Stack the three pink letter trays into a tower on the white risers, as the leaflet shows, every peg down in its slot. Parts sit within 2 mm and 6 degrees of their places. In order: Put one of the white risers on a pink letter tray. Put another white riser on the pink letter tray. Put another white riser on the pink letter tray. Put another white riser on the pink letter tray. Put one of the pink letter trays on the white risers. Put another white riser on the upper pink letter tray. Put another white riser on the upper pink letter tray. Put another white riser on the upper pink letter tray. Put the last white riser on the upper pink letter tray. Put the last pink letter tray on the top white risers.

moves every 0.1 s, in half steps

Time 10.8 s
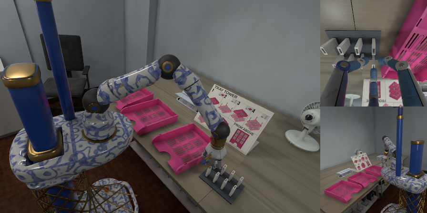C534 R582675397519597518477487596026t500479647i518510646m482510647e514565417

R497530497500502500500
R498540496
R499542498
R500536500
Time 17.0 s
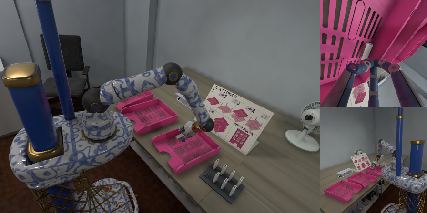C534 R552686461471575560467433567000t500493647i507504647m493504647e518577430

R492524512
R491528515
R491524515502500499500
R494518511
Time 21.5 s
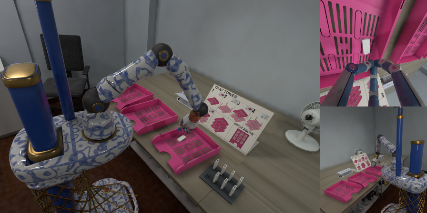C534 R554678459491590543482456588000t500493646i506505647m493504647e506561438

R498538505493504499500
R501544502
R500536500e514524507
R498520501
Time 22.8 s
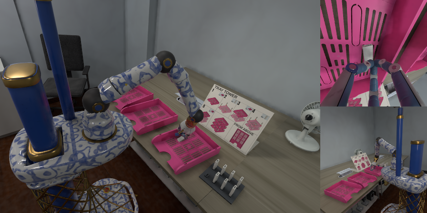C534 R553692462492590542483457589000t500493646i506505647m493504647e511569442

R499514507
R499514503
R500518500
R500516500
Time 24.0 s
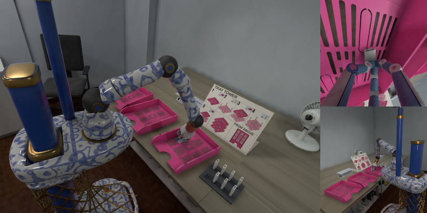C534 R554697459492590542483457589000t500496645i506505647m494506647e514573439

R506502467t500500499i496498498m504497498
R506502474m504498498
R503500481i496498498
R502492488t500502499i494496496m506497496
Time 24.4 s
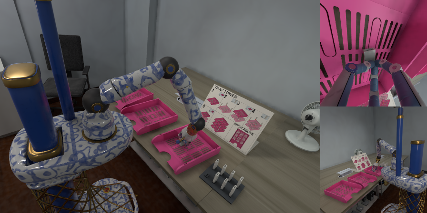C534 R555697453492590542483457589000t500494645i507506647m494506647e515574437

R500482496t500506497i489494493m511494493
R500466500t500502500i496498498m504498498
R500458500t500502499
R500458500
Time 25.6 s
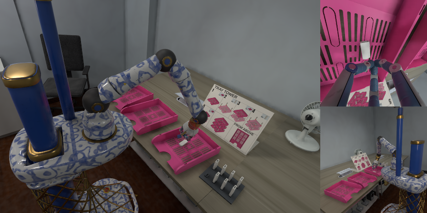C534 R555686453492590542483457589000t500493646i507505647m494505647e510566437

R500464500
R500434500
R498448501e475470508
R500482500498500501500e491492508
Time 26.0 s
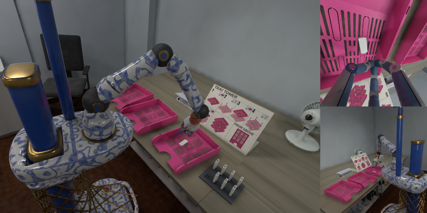C534 R555677453493590542483457589000t500494646i507505647m494505647e506560437

Re500500504
hold
hold
Rt500503499 B499503500
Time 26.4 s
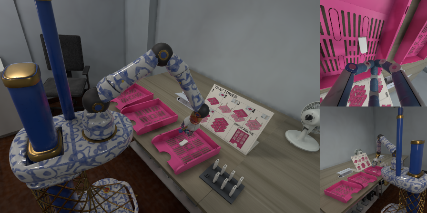C534 R555677453492591541483458589000t500494646i507505647m494505647e506560438

B498510500
B496517500
B494524500
B492530500
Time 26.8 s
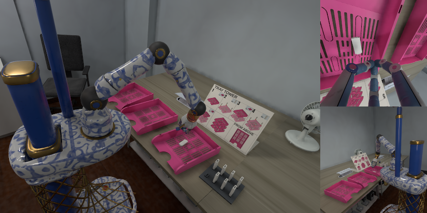C534 R551677458492591542483458589000t500494646i507505647m494505647e502560443

B491535500
B490540500
B489544500
B488547500
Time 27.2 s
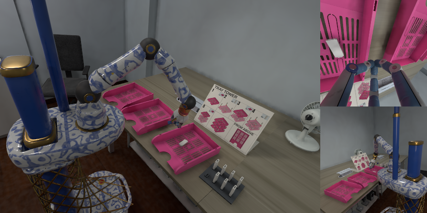C534 R540677471492591541483458589000t500494646i507505647m494505647e491560456

Rm505498498 B488548500
B488549500
Rt500503499i495498498 B488549500
B488547500
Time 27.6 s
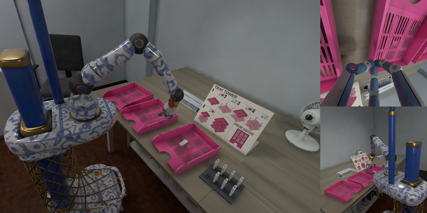C534 R528677485492591541483458589000t500494646i507505647m494506647e477560472

B489544500
R499500498 B490540500
B491535500
B493529500
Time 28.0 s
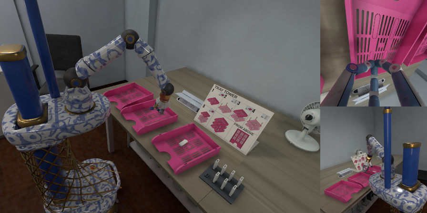C534 R516677499492591541483458589000t500494646i507506647m494506647e466560486

B494523500
Rt500503498 B496517500
B498510500
hold
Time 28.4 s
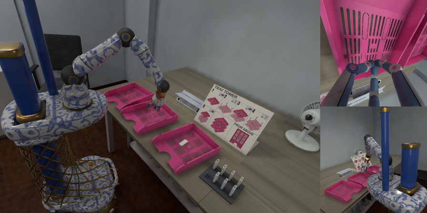C534 R510677507492591541483458589000t500494646i507506647m494506647e461560492

hold
hold
hold
Rt500504499
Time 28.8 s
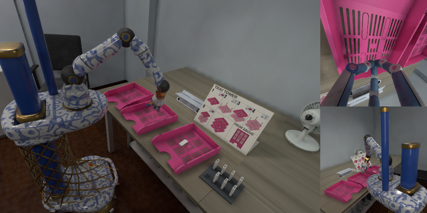C534 R510677507492591541483458589000t500494646i507506647m494506647e461560492

hold
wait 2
R507498491499510503500t500503498
R515498479499520507500t500497500i500501499m500500499
R525498468498530510500t500484501i512507500m489507500
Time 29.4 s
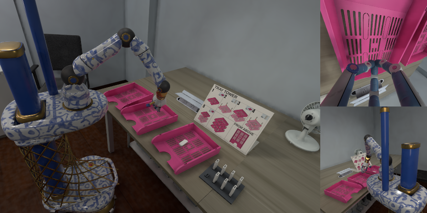C534 R511677505493591541488458590000t500495646i507506647m494506647e462561491

R531500461498538512500t500475501i520512500m481511500
R531500456499542513500t500478500i519511500m481510500
R533500454499542513500i512506500
R535500455499542513500
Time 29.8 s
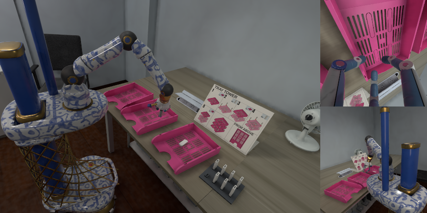C534 R517677497496591542517459590042t500471647i524516647m477516647e465564488

R533500456501544513500e516518487
R533500456504544514500i501499500m499500500e515520485
R533500456505544513500m500499500
R533502454505542511500m500499500
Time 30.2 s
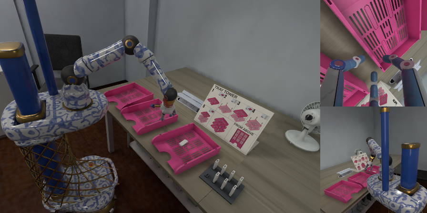C534 R525677486501590544552462576048t500468647i527516647m473517647e468568484

R533500454507542510500m500499500
R533500454508544509500t500501500
R533502456509544511500
R533502456508542509500
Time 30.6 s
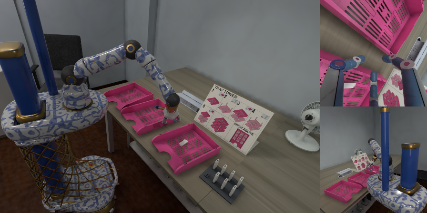C534 R532677476509588547576463553047t500469647i528516647m473516647e471571478

R533502456510542509500
R533502454512544508500e511518474
R533502454511544506500
R531502456510544504500
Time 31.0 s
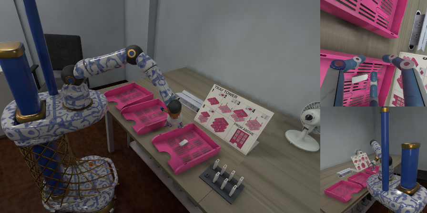C534 R540678467519585550591466524047t500469647i528516647m473516647e474575472

R531500454512544503500
R531502454514542503500
R533502456514542503500
R531506456513542501500
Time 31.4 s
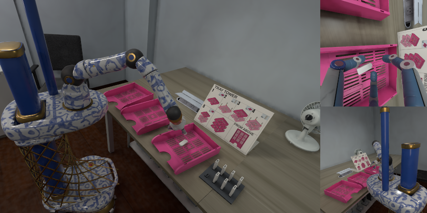C534 R547678457532581550594468491047t500469647i528516647m473516647e475578465

R529512460513540499500
R523524467510534498500
R518534475508526499500
R512538486504514498500e508530494
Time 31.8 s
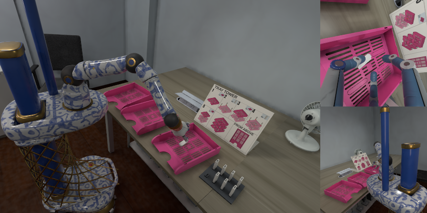C534 R552682450544577547589469468047t500469647i528516647m473516647e476582460

R504536494
R500522500500502500500
hold
hold
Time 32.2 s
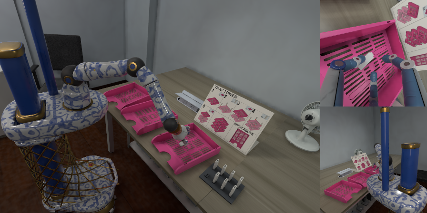C534 R553688449546576546588470463047t500469647i528516647m473516647e477586459

hold
hold
R497512499
R495522498499500498500
R495526498
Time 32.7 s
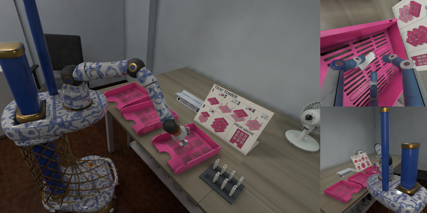C534 R552690449546576545588469463047t500469647i528516647m473516647e477587459

R496524500
R498518501498500501500
R498514501
R498518501
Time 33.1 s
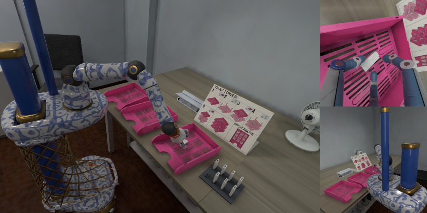C534 R552694449546577545588469464047t500469647i528516647m473516647e478590459

R499522498
R499520498
R500514500t500503500i497498500m503498500
R500510500t500501500i496498499m502498499
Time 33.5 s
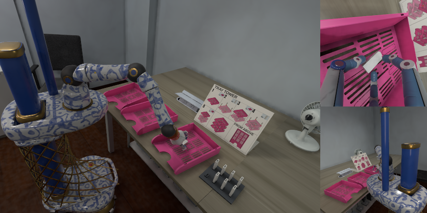C534 R552697449546577545588469464045t500471646i527516647m474516647e479592458

R500510500t500505499i491495497m507494498
Rt500509497i486492494m512491495
Rt500509497i487492494m512492495
Rt500507498i490494496m510494496
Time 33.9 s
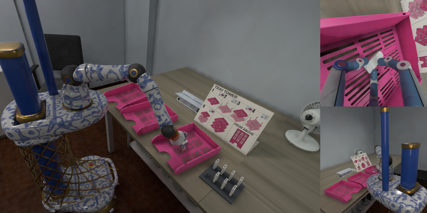C534 R552698449546577545588469463026t500478644i517510643m482511644e479593458

Ri495497499m508493497
Rt500506499m507492497
Rt500507498i498499500m506490496
Rm507490496
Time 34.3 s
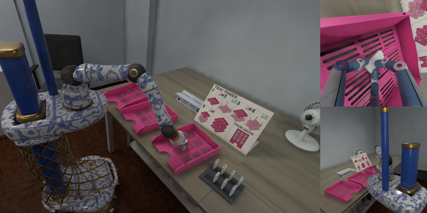C534 R552698449546577545588469463019t500479644i509505641m484513644e479593458

R502500499t500508498i498499500m507489496
R502496499
R502486499
R500476500t500507498i502501501m505490497
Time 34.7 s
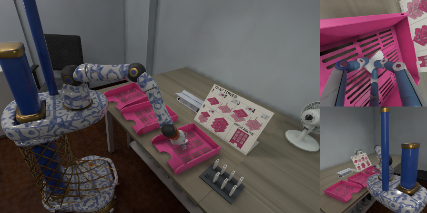C534 R552697449546577545588469463018t500479646i508505641m484512645e478592458

R498468501t500504499i506503503m500492499
R500466500t500503499i507504503m499493499
R500478500
R500492500m501495498
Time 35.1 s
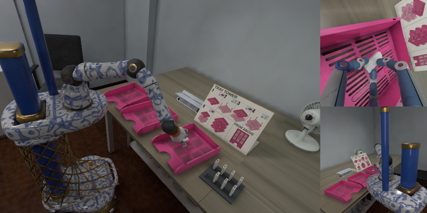C534 R552691449546577545588469463024t500478646i514508644m480511646e477587459

Rm503496498
hold
hold
R500470500
R500442500e491462515
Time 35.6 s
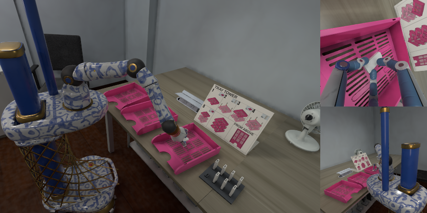C534 R552689449546577545588469463025t500478646i515508644m480511646e477586459

R499434503i499500500m506495498
R498444505497496503500
R499460513492488508500t500503499i500499500m505496498
R498478525487482514500i501500500m504496498
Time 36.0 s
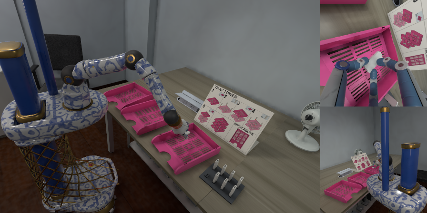C534 R551677450543579544590470467024t500478646i514508644m481511646e475578463

R495486539480474519500
R493486546474468522500t500504498i499500500m504495498
R491486550472466521500t500505498i498499499m505494497
R491488550469466520500t500506497i496498498m507493496
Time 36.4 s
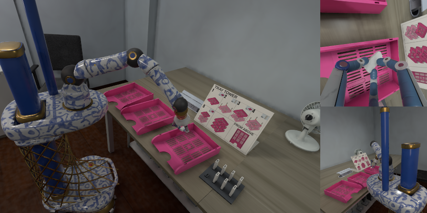C534 R550675457525589538597478488024t500478646i514508644m481511646e475578473

R491488551468466518500t500507497i496498498m508493496
R491488551468466516500t500508497i496497498m509492495
R491490551467466514500t500509496i496498498m510491494
R489492552466466512500e491522567
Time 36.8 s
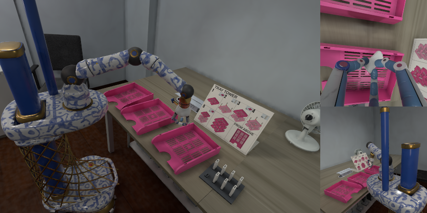C534 R548673467506598520598491516020t500479645i510506642m483512645e474581485

R489492552465466510500t500510496i497498499m510489495e488524570
R489494552465466508500m509488495
R489494552464466507500t500508497i500500501m506489496
R487496551462466503500t500509496m507488495
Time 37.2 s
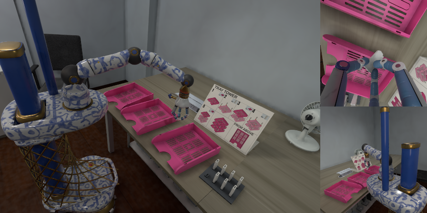C534 R546671478497600495591505540017t500479645i507504641m484512645e471586500

R488494553463466500500
R487496551464466498500t500508497m506488496
R487496551464466496500t500506498i502502501m504490497
R487496551463466494500i504502502m502491498
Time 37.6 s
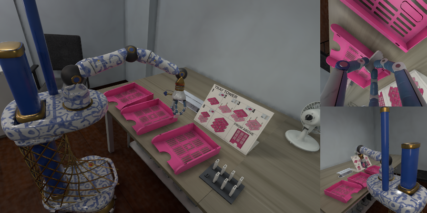C534 R543670488501595469579518559018t500479646i508504642m483512646e463588515

R487498551464466491500i503502501m504491497
R486498549466466491500
R485498547467466488500e435528571
R485500546469468487500t500507497m506492496
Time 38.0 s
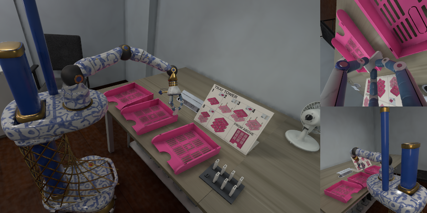C534 R541669498517584448564531571021t500479646i511506643m481511646e451593530

R489504540472472486500i499499500m507491496
R492510532479478487500i500499500m506492496
R494520518486486493500t500506498i501500500m505492497
R495526509492494497500i502501501m504493498
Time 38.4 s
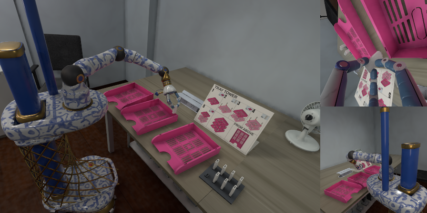C534 R540670506535571439552539576021t500479646i511506643m481511646e441599538

R499520503t500503499i504503502m502496499
hold
hold
hold
hold
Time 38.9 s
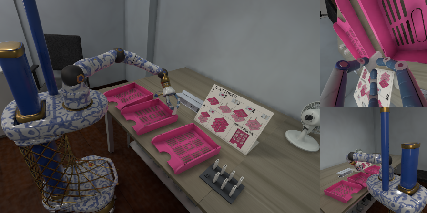C534 R540673506536570438552540575025t500479646i514509645m481511647e440601539

R494506502501496497500
R490510502502492495500
R490510502
R494506502501496497500
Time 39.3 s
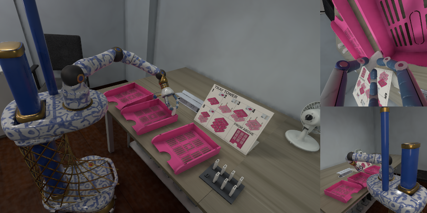C534 R538674506540569440550538578025t500479646i515509645m481511647e437600541

hold
hold
R499500498m504495498
hold
hold
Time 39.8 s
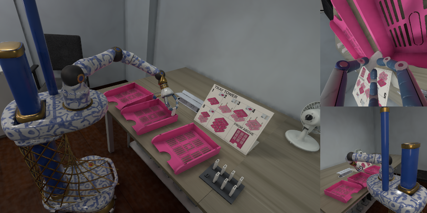C534 R538675506541569441550538578025t500479646i515509645m481511647e437600541

hold
R502500499
R503502497
R505504496
R505504496
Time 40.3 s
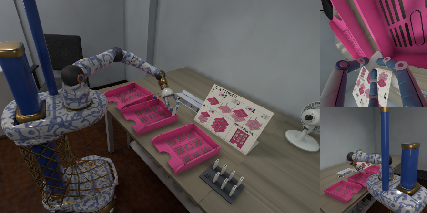C534 R539676506541569441550538578025t500479646i515509645m481511647e437601541

R506504498
R506504498
R506504498
hold
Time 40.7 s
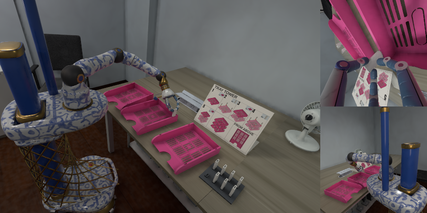C534 R540676505541569441550538578025t500479646i515509645m481511647e439602540

R500502500
R498504501
R498506501
R500506500
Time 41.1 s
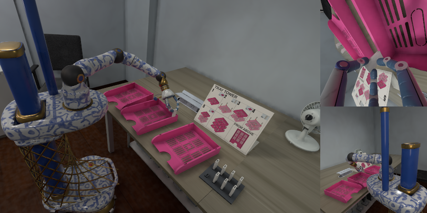C534 R540678506541569441550538578025t500479646i515509645m481511647e439602540

hold
hold
Rt500504498i498499499m507495496
Rt500506498i497498499m508494496
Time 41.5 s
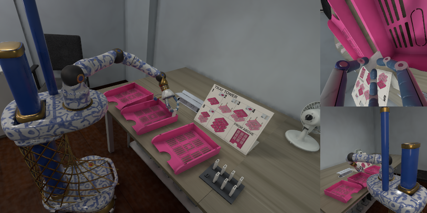C534 R540678506541569441550538578024t500478646i514508644m481511646e439603540

Rt500505499m506495497
R500502500t500501500i501500500m501498500
Rt500499500i503502501m499500501
Rt500498500i504502501m498501500
Rt500498500i503502501m498501500
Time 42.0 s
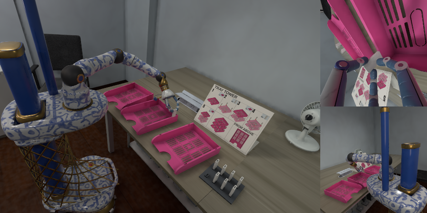C534 R540678506541569441550538578027t500477646i515508644m480512647e439603540

Rt500498500i503502501m497501500
Rt500495500i507504501m495503500
R497492503t500494500i509505501m494503500
R494484507t500495500i508505501m496503500
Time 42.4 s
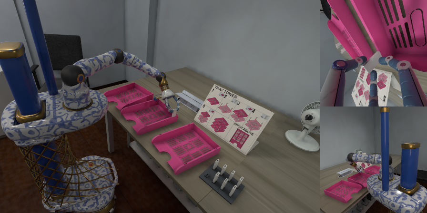C534 R540678506541569441550538578035t500473646i519511645m476513647e438602540

R492474512t500497500i506503501
R489466515
R489466515
R490470513i501501500e485488506
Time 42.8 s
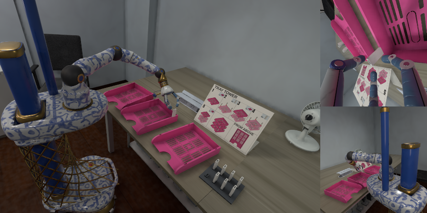C534 R537671509541569441550537578046t500469646i526515646m473516647e436598541

R495484509
R497494503
hold
hold
